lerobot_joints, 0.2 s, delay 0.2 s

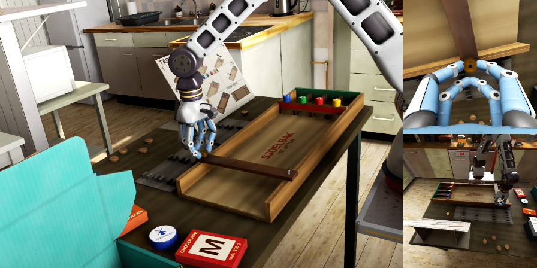R joints -19 29 100 0 51 -58, 825 184 82, 0 0 -100, 23 97 0, 18, tips 18 -16 145, 18 18 146, -18 4 145, -18 -5 145. Torso joints 362. Base. Camera 227 961 543, 55 -74 -39, -82 -55 -12
{"j1.pos": -19.3, "j2.pos": 29.4, "j3.pos": 100.1, "j4.pos": -0.1, "j5.pos": 50.7, "j6.pos": -57.6, "grip.pos": 15, "thumb_x.pos": 17.9, "thumb_y.pos": -16.0, "thumb_z.pos": 145.3, "index_x.pos": 18.4, "index_y.pos": 18.5, "index_z.pos": 145.6, "middle_x.pos": -18.4, "middle_y.pos": 4.5, "middle_z.pos": 144.8, "ring_x.pos": -18.4, "ring_y.pos": -4.5, "ring_z.pos": 144.8, "t1.pos": 362.5, "forward.pos": 0.0, "left.pos": 0.0, "turn_left.pos": 0.0}

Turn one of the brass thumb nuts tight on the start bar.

{"j1.pos": -18.4, "j2.pos": 27.8, "j3.pos": 102.9, "j4.pos": 0.1, "j5.pos": 49.5, "j6.pos": -4.2, "grip.pos": 3, "thumb_x.pos": 18.3, "thumb_y.pos": 15.7, "thumb_z.pos": 127.1, "index_x.pos": 18.4, "index_y.pos": -26.8, "index_z.pos": 116.3, "middle_x.pos": -18.4, "middle_y.pos": -37.4, "middle_z.pos": 111.1, "ring_x.pos": -18.4, "ring_y.pos": 36.4, "ring_z.pos": 111.0, "t1.pos": 362.5, "forward.pos": 0.0, "left.pos": 0.1, "turn_left.pos": 0.0}
